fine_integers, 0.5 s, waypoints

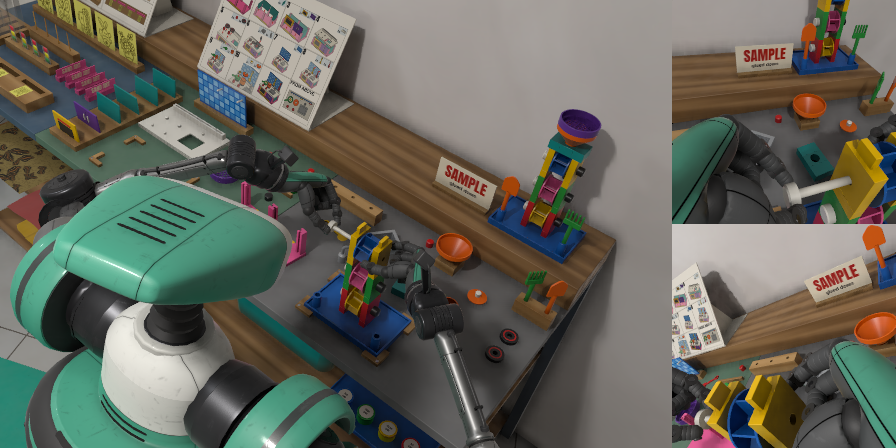R 531 -27 196, 0 93 -36, 100 0 -1, 35, tips 15 13 124, 15 82 126, 6 44 67, -10 41 60, -22 41 54. L 532 90 200, 0 -65 -76, -100 1 -1, 8, tips 16 -30 124, 15 -62 125, 7 -45 62, -10 -43 56, -22 -42 50. Base. Camera -264 -451 1079, 61 41 -67, 62 -77 10
53101,-2700,19566,-14846,-14639,-10006,3515,1488,1268,12440,1457,8198,12561,619,4368,6717,-1023,4111,6023,-2160,4085,5406,53221,8994,19971,17997,-18293,6705,806,1601,-3046,12406,1538,-6221,12522,673,-4483,6245,-1036,-4343,5550,-2199,-4195,5047,0,0,0

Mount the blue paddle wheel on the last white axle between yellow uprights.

53096,-2695,19573,-14842,-14638,-10006,2021,1515,1762,12419,1511,7772,12514,617,4367,6764,-996,4087,6050,-2118,4080,5389,53280,7739,19941,17998,-18297,6708,0,1738,-4152,12103,1711,-5123,12180,671,-4486,6240,-1059,-4373,5536,-2155,-4194,5040,-1,-11,0
